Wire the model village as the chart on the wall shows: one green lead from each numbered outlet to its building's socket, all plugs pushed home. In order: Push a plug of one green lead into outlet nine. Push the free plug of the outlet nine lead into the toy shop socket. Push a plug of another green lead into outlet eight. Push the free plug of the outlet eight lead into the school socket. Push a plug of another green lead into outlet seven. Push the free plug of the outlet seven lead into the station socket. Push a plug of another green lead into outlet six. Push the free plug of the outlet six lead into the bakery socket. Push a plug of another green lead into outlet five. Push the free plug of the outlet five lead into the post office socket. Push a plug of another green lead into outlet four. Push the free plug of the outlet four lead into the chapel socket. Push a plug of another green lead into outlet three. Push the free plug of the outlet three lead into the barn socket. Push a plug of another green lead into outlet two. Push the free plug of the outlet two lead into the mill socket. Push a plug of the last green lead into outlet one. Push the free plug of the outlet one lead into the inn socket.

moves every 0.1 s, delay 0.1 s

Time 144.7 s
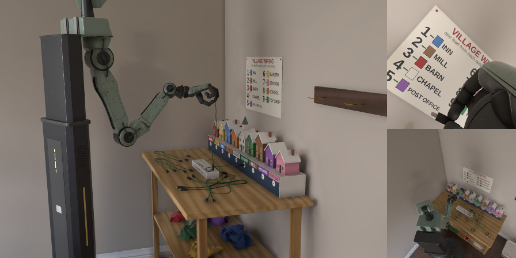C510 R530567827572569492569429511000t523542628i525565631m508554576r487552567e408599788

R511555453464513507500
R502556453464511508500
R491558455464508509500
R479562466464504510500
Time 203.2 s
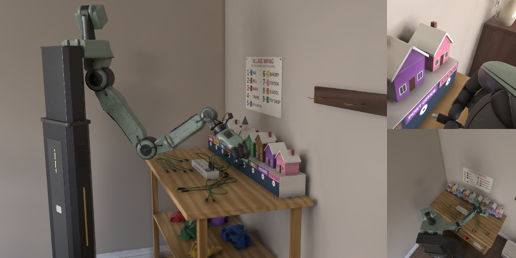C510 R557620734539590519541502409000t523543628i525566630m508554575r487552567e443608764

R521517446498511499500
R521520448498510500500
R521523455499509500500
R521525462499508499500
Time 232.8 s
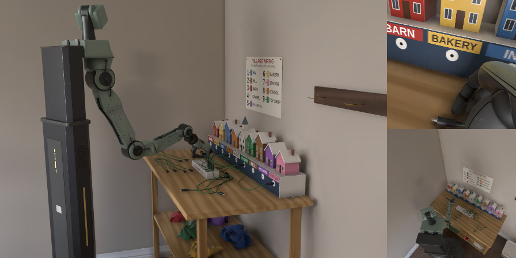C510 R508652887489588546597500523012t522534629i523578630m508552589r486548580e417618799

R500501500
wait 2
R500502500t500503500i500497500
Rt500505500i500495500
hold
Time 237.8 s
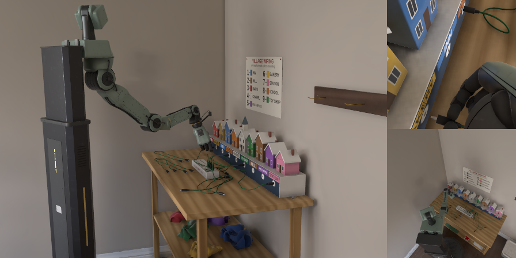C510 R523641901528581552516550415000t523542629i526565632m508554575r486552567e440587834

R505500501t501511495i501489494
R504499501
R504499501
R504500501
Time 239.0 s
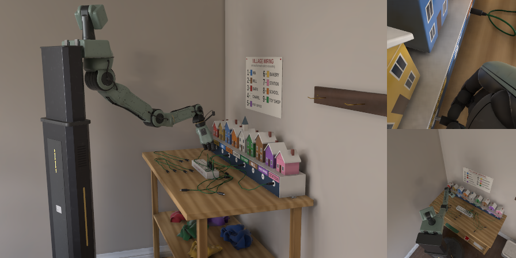C510 R526641901527581552516549414000t519543629i525566632m508554575r486552567e443582836

Rt505510495i502489493m500500499r500501499
R501500499t505512494i503487492
R502499499t505514493i503485491m501500500
R504498500t505516492i503483489m500500501r500499501
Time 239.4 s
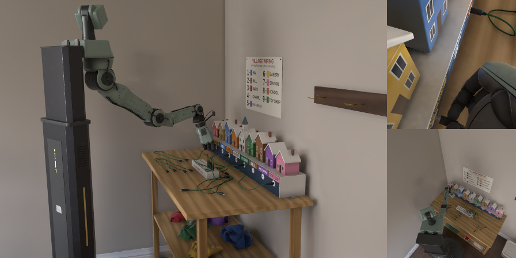C510 R526641901526581552516549414000t520543629i526566632m508554575r486553566e443582836

R506498502t506518491i503482488
R507497503t506520489i503480486
R509497503i504479486
R511497503
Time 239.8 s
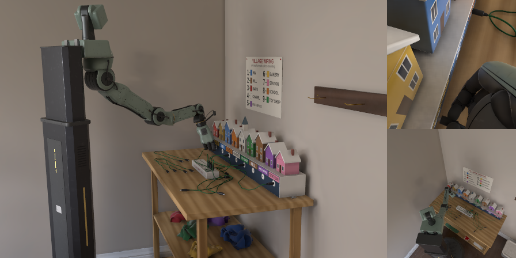C510 R527641902526582551515549414000t519543629i525566632m508554576r486551567e444579837

R511497503t507520489
R509498503
hold
hold
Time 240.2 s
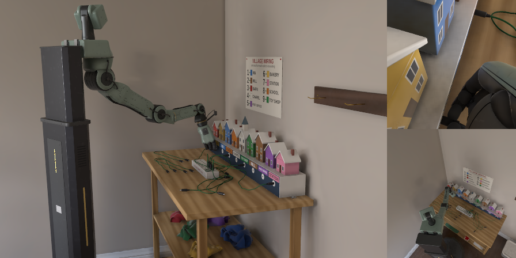C510 R529641902526582551515549414000t518543628i524566632m508554576r486551567e446577838

R504498502t504514493i503485491
R500498501t501504498i501495497
Rt500499500i499500500
Ri499501500
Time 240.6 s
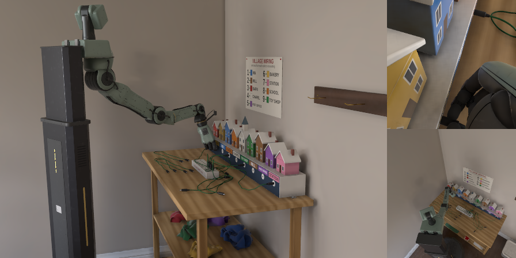C510 R529641902527581552515549414000t518543628i524567633m508554576r486551567e445579837

Rt500499500i500501500
R499499501t500498500
R498498500t500496500i500503499
R497495497t501493500i499508498m500499504r500498504
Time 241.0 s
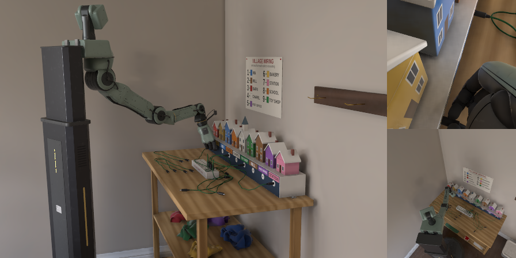C510 R529640902527581552515549414002t518541628i524569633m508554576r486551568e445579837

R493486492t503491501i499513497m500499507r500499506
R490479487t503492500m500500507r500499506
R489476481499498499500t503496500i500504500m500500507r500499507
R488477476498496498500t502500500m500499506r500499506
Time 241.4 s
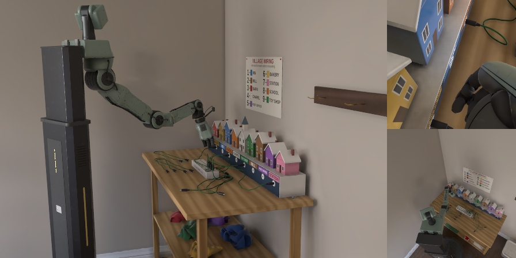C510 R524632897526581552517549414017t521532628i523581630m508554584r486550575e441587833

R488481472498495498500m500499505r500499505
R489487465497493497500m500499503
R491492459495491496500m500500502
R490494454494489495500
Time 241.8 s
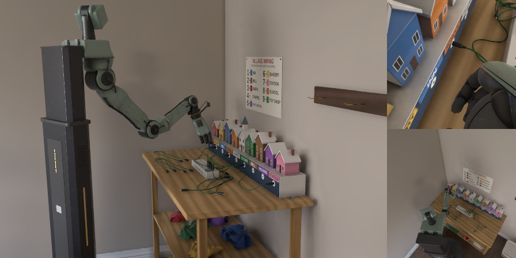C510 R519625882525583550528544415014t522533629i523580631m508552589r486549580e435599823

R490495449494487494500
R489496445493485494500
R489496444492484493500
R489496443491483492500
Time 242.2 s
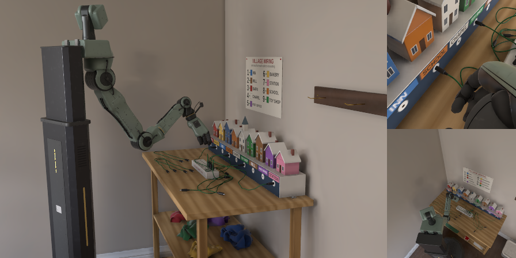C510 R514623858522585547551531420014t522533629i523580631m508552589r486549580e426612808

R489496443491483492500
R488495443492484493500
R488495442492484493500
R489496443492485493500
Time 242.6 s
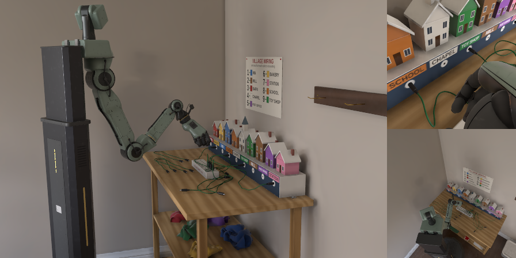C510 R508621833521588542572515433014t522533629i523580631m508552589r486549580e414621792

R489496443493486493500
R489496447494488494500
R490496453495490495500
R492498466496494497500
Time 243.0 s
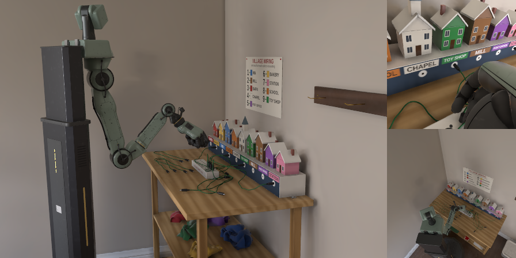C510 R503619809521590538585502447014t522533629i523580631m508552589r486549580e402625780

R496499481498497499500
R499500492
hold
hold
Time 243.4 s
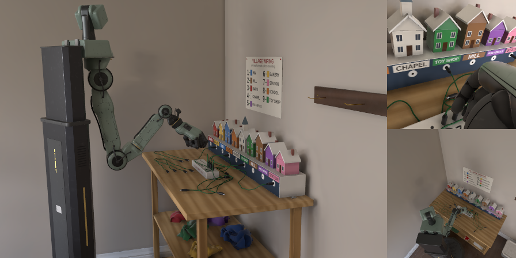C510 R502619804521591537587501450014t522533629i523580631m508552589r486549580e399626778

R500500500
R500500497500501499500
R501501493500502499500
R502503484500505500500
R504505473500509500500
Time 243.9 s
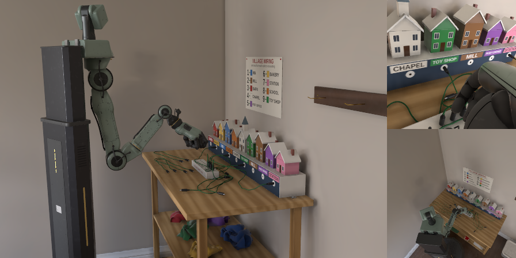C510 R502619802522590536585500448014t523533629i523580631m508552589r486549580e398626778

R507507460500515499500
R508508450500521499500
R508507445500525499500
R508506444500528499500
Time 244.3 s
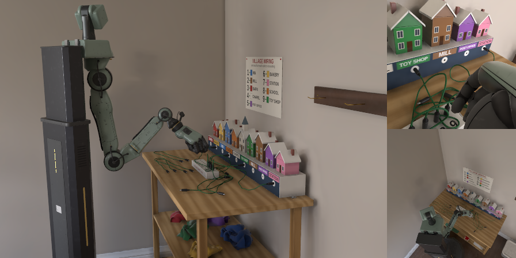C510 R505622782532590530569500428014t522533629i523580631m508552589r486549580e396626776

R509505444499530499500
R509505445499531499500
R509505445499531499500
R510506445499531499500
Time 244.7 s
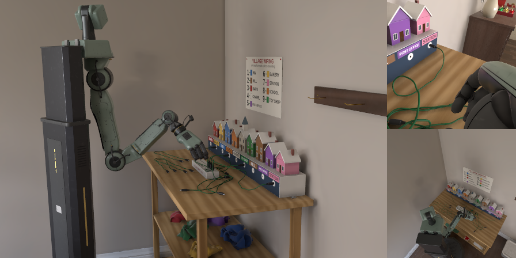C510 R509624757543589514531500405014t522533629i523580631m508552589r486549580e402625775

R510508445499530499500
R510510446500529499500
R510515447500527499500
R510521450499524500500
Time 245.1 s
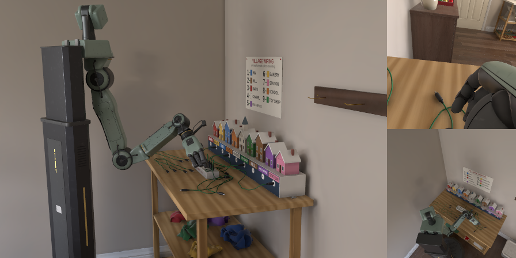C510 R513629732546588495487501401014t522533629i523580631m508552589r486549580e414623772

R507527462499518500500
R504530476499512500500
R502522489
R501512498
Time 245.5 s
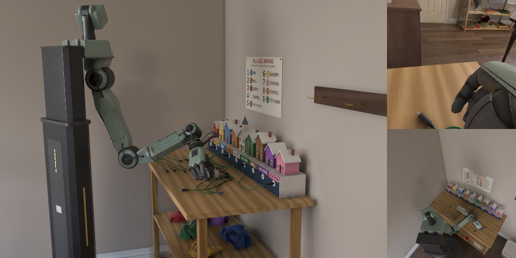C510 R515640716543589484464500407014t523533629i523580631m508552590r486549580e418621769

R500505501
R500502501
hold
hold
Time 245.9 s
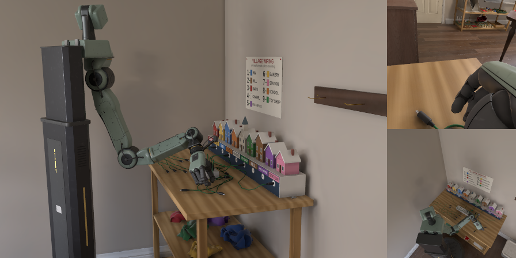C510 R515643716543588483464500407014t523533629i523580631m508552590r486549580e417621769

R505502497
R511505493
R519508488500500499500
R522513485
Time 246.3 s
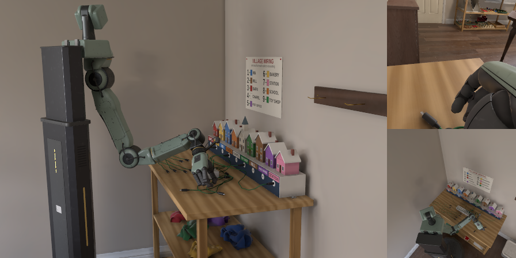C510 R520645713544588483464500407014t523533629i523580631m508552590r486549580e421620768

R517516488
R509517495
R503513499
R500507500
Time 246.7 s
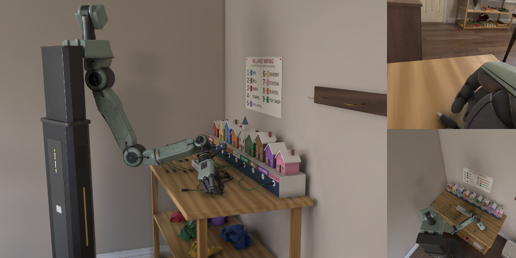C510 R525652710544588483464500407014t523533629i523580631m508552590r486549580e424618766

R499503500
hold
hold
R500501500t500502500i500498500
Rt499505500i500495500
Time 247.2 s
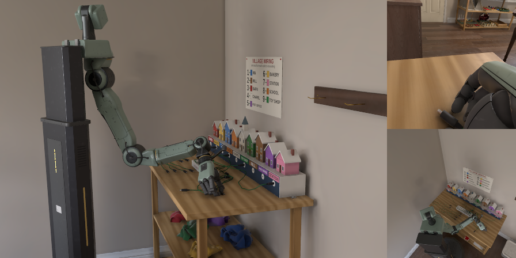C510 R525652710544588483464500407014t523533629i524579631m508552590r486549580e424619767

Ri500495500
Ri500495500
Rt500502500i501495500
Ri501495500
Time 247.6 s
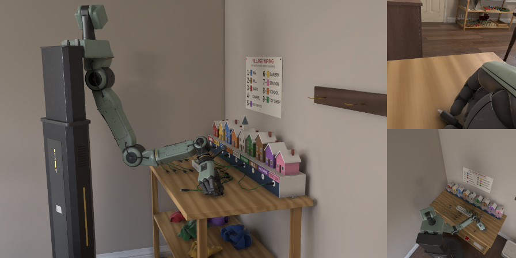C510 R525652710544588483464500407006t522537629i524573631m508552589r486549580e424619767

Rt500502500i501495500
Rt499503500i500495500
Ri500495500
R500501500t500499500i500499499
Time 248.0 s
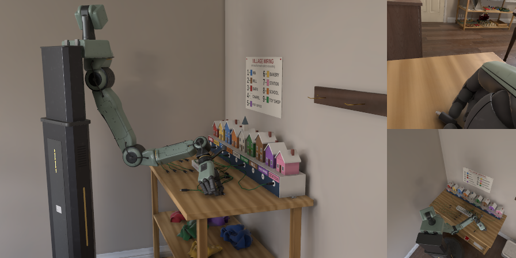C510 R525652710544588483464500407002t522539629i524568631m508552589r486549580e424619767

Rt501506497i502493496m500500498r500500498
Rt502513493i503487491m500500496r500500496
Rt502518491i503484490
Rt502515493i502487492m500500496r500500496
